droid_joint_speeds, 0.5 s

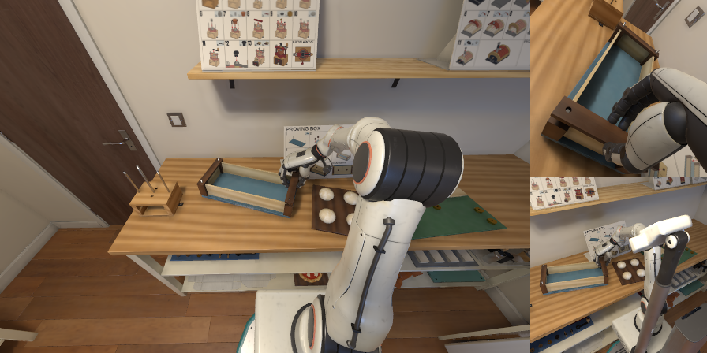R joints 12 19 102 23 72 -125, 598 28 1013, 0 0 -100, 32 95 0, 30, tips 20 37 177, 34 87 178, 8 89 178, -14 60 80, -31 60 72. Torso joints 544. Base. Head 0 44. Camera 24 156 1615, 72 0 -70, 0 -100 0

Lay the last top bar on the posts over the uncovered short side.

[0.01, 0.02, -0.01, -0.01, 0.01, -0.03, 0.89, 0.000, 0.000, 0.000, 0.000, 0.000, 0.000, 0.000, 0.000, 0.000, 0.000, 0.000, 0.000, 0.000, 0.000, 0.000, 0.000, 0.000, 0.000, 0.000, 0.00, 0.00]
